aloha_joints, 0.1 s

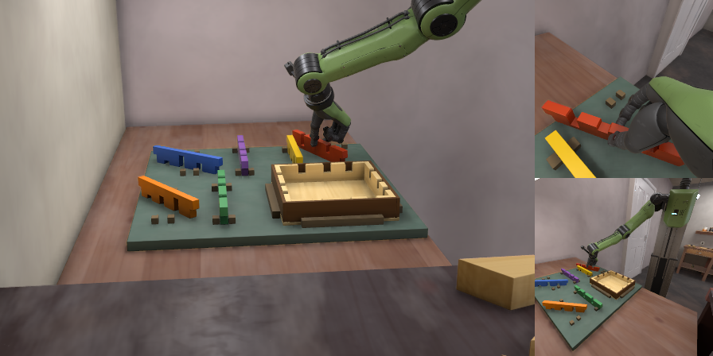R joints 23 36 36 -83 161, 341 -616 52, 15 -39 -91, -99 -13 -11, 0, tips 23 37 126, 22 62 123, 6 43 74, -10 41 66. Torso joints 864. Base. Camera 1032 866 483, -34 -89 -30, -93 36 -1
[0.401, 0.622, 0.620, -1.457, 2.803, 0.00, 0.023, 0.037, 0.126, 0.022, 0.062, 0.123, 0.006, 0.043, 0.074, -0.010, 0.041, 0.066, 0.864, 0.000, 0.000, 0.000]

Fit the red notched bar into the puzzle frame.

[0.393, 0.629, 0.659, -1.505, 2.804, 0.00, 0.023, 0.051, 0.121, 0.021, 0.051, 0.120, 0.006, 0.044, 0.073, -0.010, 0.041, 0.066, 0.864, 0.000, 0.000, 0.000]
